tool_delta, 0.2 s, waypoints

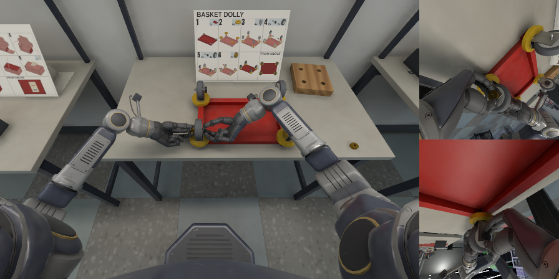R -8 513 374, -100 0 -2, 1 91 -42, 16, tips 9 29 123, 24 60 125, 6 61 125, -10 40 58, -21 40 53. L -70 514 369, 100 0 2, 1 -97 -24, 17, tips 22 -28 124, 24 -63 126, 6 -57 124, -10 -42 56, -22 -41 51. Base. Head 0 57. Camera 598, 0 84 54, 100 0 0

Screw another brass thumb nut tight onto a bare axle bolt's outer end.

R499500502501500500484t512529489i497484493m499485493r499501499l500500499 L504502502500501531485t491470488i497519494m500510495r500499500l501501500 B500499500 E501497
